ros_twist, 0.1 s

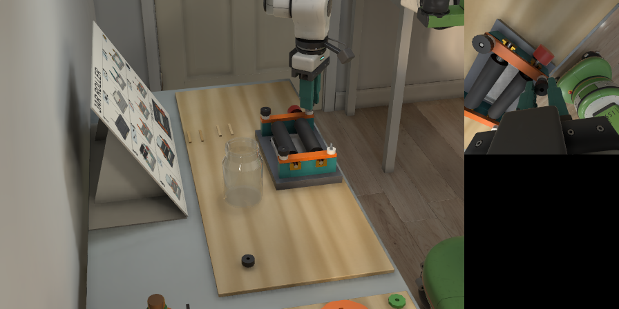R 619 -9 104, -1 0 -100, -57 -82 0, 22. Base. Camera 884 1283 796, -6 -84 -54, -100 8 -3

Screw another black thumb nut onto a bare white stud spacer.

twist: {linear: {x: 0.000, y: 0.002, z: -0.018}, angular: {x: 0.00, y: 0.00, z: 0.00}}
gripper: {position: 0.013}
cmd_vel: {linear: {x: 0.000, y: 0.000}, angular: {z: 0.00}}
